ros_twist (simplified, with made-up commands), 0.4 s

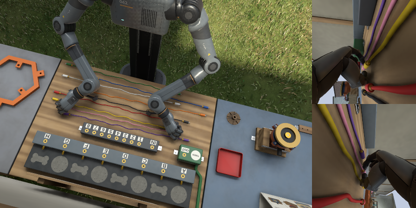R 515 -334 9, 0 -76 -65, 97 -16 20, 1, tips 17 34 107, 25 58 110, 6 45 63, -14 43 56. L 495 332 8, -11 74 -67, -92 -33 -21, 11, tips 17 -27 107, 26 -66 109, 6 -44 75, -13 -41 67. Base. Camera 877 175 1236, -38 0 -92, -22 97 9

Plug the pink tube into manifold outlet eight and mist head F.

right_twist: {linear: {x: 0.000, y: 0.000, z: 0.000}, angular: {x: 0.00, y: 0.00, z: 0.00}}
right_gripper: {position: 0.000}
right_thumb: {thumb_x: 0.000, thumb_y: 0.000, thumb_z: 0.000}
right_index: {index_x: 0.000, index_y: 0.000, index_z: 0.000}
right_middle: {middle_x: 0.000, middle_y: 0.000, middle_z: 0.000}
right_ring: {ring_x: 0.000, ring_y: 0.000, ring_z: 0.000}
left_twist: {linear: {x: 0.000, y: 0.000, z: -0.009}, angular: {x: 0.00, y: 0.00, z: 0.00}}
left_gripper: {position: 0.011}
left_thumb: {thumb_x: 0.000, thumb_y: 0.000, thumb_z: 0.000}
left_index: {index_x: 0.000, index_y: 0.000, index_z: 0.000}
left_middle: {middle_x: 0.000, middle_y: 0.000, middle_z: 0.000}
left_ring: {ring_x: 0.000, ring_y: 0.000, ring_z: 0.000}
cmd_vel: {linear: {x: 0.000, y: 0.000}, angular: {z: 0.000}}
